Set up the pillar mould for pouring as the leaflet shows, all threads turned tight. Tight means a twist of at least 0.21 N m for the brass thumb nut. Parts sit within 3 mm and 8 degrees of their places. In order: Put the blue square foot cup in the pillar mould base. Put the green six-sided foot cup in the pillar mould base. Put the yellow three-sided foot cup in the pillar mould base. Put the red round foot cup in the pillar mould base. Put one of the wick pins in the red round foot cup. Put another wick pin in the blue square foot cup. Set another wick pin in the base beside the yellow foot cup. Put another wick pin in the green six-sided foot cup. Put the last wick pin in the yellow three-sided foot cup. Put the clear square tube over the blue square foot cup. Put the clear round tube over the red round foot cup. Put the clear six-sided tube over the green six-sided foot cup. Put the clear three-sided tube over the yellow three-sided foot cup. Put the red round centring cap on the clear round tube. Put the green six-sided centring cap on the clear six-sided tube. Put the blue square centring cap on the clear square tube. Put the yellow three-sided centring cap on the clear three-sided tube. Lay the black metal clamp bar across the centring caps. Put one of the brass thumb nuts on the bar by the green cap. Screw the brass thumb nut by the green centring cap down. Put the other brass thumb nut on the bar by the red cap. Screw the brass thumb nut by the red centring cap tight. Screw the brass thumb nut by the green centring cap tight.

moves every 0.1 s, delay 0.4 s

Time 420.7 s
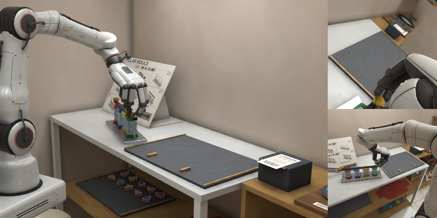C513 R472602671500600500573500432016t517549675i534586677m509586677r486561579l469560572e386515606

R500499499500518501500
R501499500500520500500t516527490i497486495m499488495
R501499501500518500500
R501499500500512500500
hold
Rt508527490
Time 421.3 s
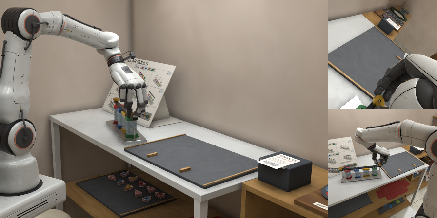C513 R472602670500600500563500423017t517549675i533587677m509585676r486561579l469560572e389516610

hold
hold
hold
hold
R501500498t507527490
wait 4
Rt506527490
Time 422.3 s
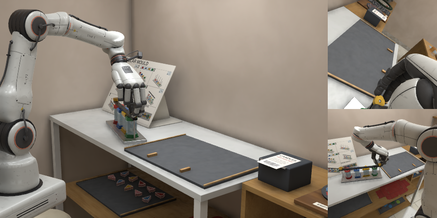C513 R472602671500600500550500413017t523548676i533587677m508587677r486561579l469560572e392518614

hold
R500499498500502500500t503514496i499493498m500494498
Rt501500500i500501500m500499500
R500498498t501499500m500501500
R500496498500499500500t501499500i500502500m500502500
R500494499500491500500t501499500i500502500m500502500
R500493499500482500500t501499500i500503500m500503500
R499494499500471500500t500495500i500504500m500504500r500497504l501498504
R499496499500460500500t499495500m501504500r500496505
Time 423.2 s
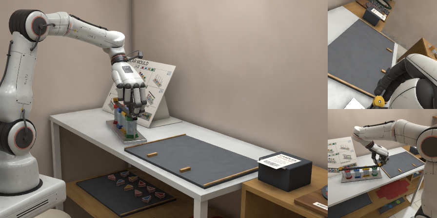C513 R472602670500600500549500413021t522545676i534588677m508587677r486561579l469560572e392518614

R499499498500454499500t499496500i500503500r500499507l501497508
R499502498501451499500i500502501r500499504l500499505
R499504499501456499500r500500503
R499505499502466499500t499499500m500501500r500500503l501500502
R499504499502478499500r500500503l501500502
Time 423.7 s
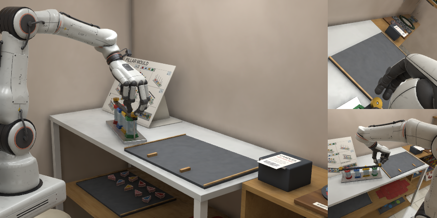C513 R472599670499600500580500441030t523541676i534592677m508592677r486558583l469558575e385515603

R500501499501491499500r500500503l501500502
Rr500500503l500500502
R500500500501500500500r500500503l500500502
Rl500499502
Rr500499502l501499501
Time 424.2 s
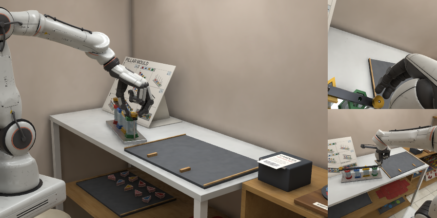C513 R472602670500600499600500505033t522539676i534594678m509594677r486558589l469557581e372515588

Rt500504501i500494500m500495501l501499501
R500500500500502500500t500510501i500488500m500490501
Rt500511500m500489500
R499500500500501500500t500508498i499495499m500496498r500500499l500500499
R499500499500501500500t502518494i498492497m499493496r500500496l500501497
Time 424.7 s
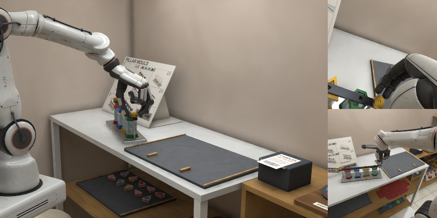C513 R472602670500600500600500510034t521539676i534594678m509594677r486557593l470556584e372515587

Rt503527490i497487495m499488494l501501496
R500499500500505500500t503527490i498486494m499487494r500500496l501501496
R500499500500512500500t503528489i498485494m500487494r500500496l501501496
R500499500500521500500t504528489i497485494r500500496
R500499500500530500500t505529489m499486494r500501496l500501497
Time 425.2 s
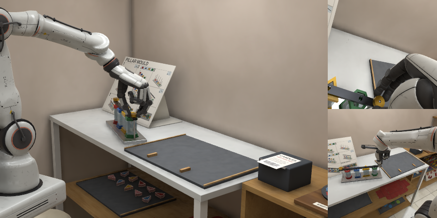C513 R472602670500600500600500507018t521547676i534586678m509587678r486557591l470556583e372515588

R500499500499532500500r500501496l500501497
R501499499499526501500t510528490i497486495m499485493r499501496l500501497
R501499498499518501500r499501496l500501497
Rt514528490l500501497
hold
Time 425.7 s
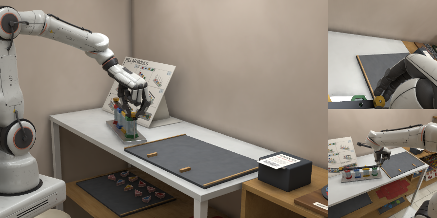C513 R472602670501600501596499471016t515549675i534585677m508587678r486557585l470557577e377514593

Rt515529489r500502498
hold
R499499497500505500500
R500499497500512500500
R500499498500516501500
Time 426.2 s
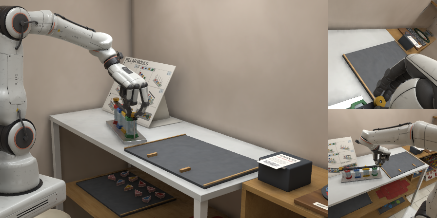C513 R472602671501600500588499452016t517548676i534584677m509587678r486558581l469559573e382515600

R500499498500516501500
R500499498500513501500
hold
Rt513529490i496485495r499502499
hold
